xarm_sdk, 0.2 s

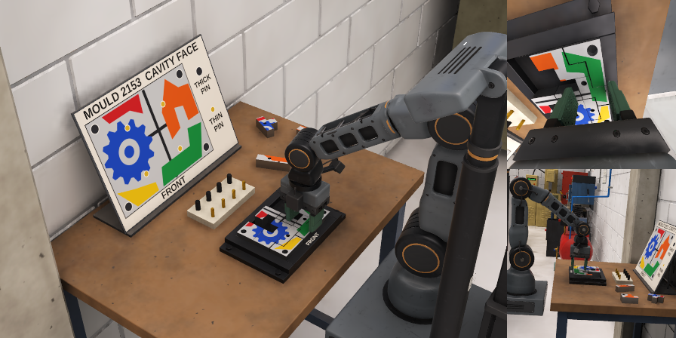R 332 48 57, 0 1 -100, -100 3 0, 51. Base. Camera -335 1098 1165, 48 -63 -62, -80 -60 -2
arm.set_servo_cartesian([332.1, 48.3, 57.3, 179.9, 0.3, -91.5])
arm.set_gripper_position(458)
base.move(0.0, 0.0, 0.0)

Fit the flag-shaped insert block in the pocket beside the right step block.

arm.set_servo_cartesian([349.0, 20.0, 59.2, 179.9, 0.3, -100.5])
arm.set_gripper_position(526)
base.move(0.2, 0.0, 0.0)
